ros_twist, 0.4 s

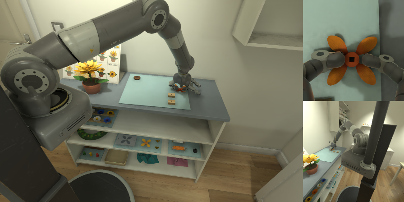R 771 -267 15, 43 7 -90, 27 -96 6, 27, tips 0 -26 158, 30 124 157, 0 24 160, -30 124 157. Base. Camera -149 -453 608, 72 31 -62, 44 -90 5

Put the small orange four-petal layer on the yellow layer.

twist: {linear: {x: 0.000, y: 0.000, z: -0.003}, angular: {x: 0.00, y: 0.00, z: 0.00}}
gripper: {position: 0.018}
thumb: {thumb_x: 0.000, thumb_y: 0.012, thumb_z: 0.000}
index: {index_x: 0.000, index_y: 0.000, index_z: 0.000}
middle: {middle_x: 0.000, middle_y: -0.013, middle_z: 0.000}
ring: {ring_x: 0.000, ring_y: 0.000, ring_z: 0.000}
cmd_vel: {linear: {x: 0.000, y: 0.000}, angular: {z: 0.000}}
